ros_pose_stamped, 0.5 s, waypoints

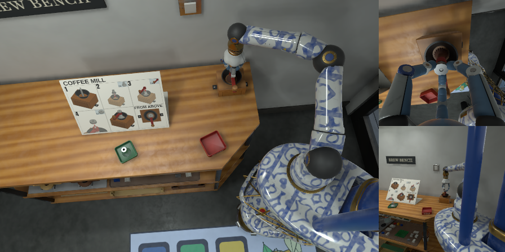R 552 -237 153, -1 0 -100, -100 0 1, 23, tips 0 -21 146, 16 10 146, -15 10 146. Base. Camera 270 403 1294, 24 -26 -94, -83 -56 -6
pose: {position: {x: 0.5523, y: -0.2374, z: 0.1532}, orientation: {x: 0.707, y: -0.707, z: -0.004, w: 0.005}}
gripper: {position: 0.0227}
thumb: {thumb_x: 0.0000, thumb_y: -0.0210, thumb_z: 0.1459}
index: {index_x: 0.0156, index_y: 0.0100, index_z: 0.1461}
middle: {middle_x: -0.0154, middle_y: 0.0102, middle_z: 0.1456}
base: {forward: 0.0000, left: 0.0000, turn_left: 0.000}

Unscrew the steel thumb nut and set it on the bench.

pose: {position: {x: 0.5533, y: -0.2356, z: 0.1531}, orientation: {x: 0.965, y: -0.263, z: -0.007, w: 0.005}}
gripper: {position: 0.0077}
thumb: {thumb_x: 0.0000, thumb_y: -0.0096, thumb_z: 0.1407}
index: {index_x: 0.0026, index_y: -0.0006, index_z: 0.1384}
middle: {middle_x: -0.0038, middle_y: 0.0017, middle_z: 0.1389}
base: {forward: 0.0005, left: 0.0003, turn_left: 0.000}
